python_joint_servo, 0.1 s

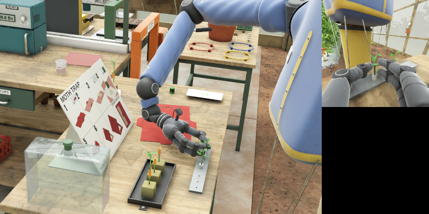R joints 78 51 -121 109 -48 60 95, 376 -160 51, -77 62 -17, 63 78 0, 12, tips 0 -18 175, 15 15 177, -15 17 177. Torso joints 783. Base. Camera 507 1308 879, 2 -91 -42, -100 -5 7
arm.servo_j([1.356, 0.890, -2.105, 1.911, -0.840, 1.044, 1.666])
arm.gripper.move(0.012)
arm.move_thumb(0.000, -0.018, 0.175)
arm.move_index(0.015, 0.015, 0.177)
arm.move_middle(-0.015, 0.017, 0.177)
torso.move(0.783)
base.move(0.000, 0.000, 0.000)

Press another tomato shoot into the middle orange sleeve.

arm.servo_j([1.357, 0.890, -2.106, 1.910, -0.841, 1.045, 1.665])
arm.gripper.move(0.007)
arm.move_thumb(0.000, -0.016, 0.176)
arm.move_index(0.015, 0.013, 0.178)
arm.move_middle(-0.015, 0.015, 0.177)
